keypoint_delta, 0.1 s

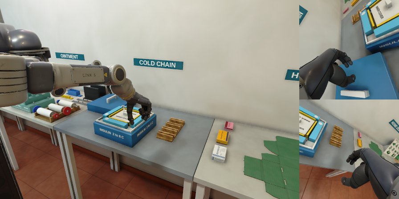R -48 337 639, 0 100 0, 74 0 68, 47, tips 15 16 124, 23 78 125, 7 78 125, -10 40 66, -21 39 59. L -273 430 1247, 1 99 15, -99 -1 13, 29, tips 15 -25 124, 24 -69 125, 6 -69 125, -10 -40 66, -22 -39 59. Base. Camera 589, 0 36 93, 100 0 0

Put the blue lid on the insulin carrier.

R500500500497500497503500503t500500500i500500500m500500500r500500500l500500500 L480500535505500511510500494t500500500i500499500m500499500r500500500l500500500 B500500500
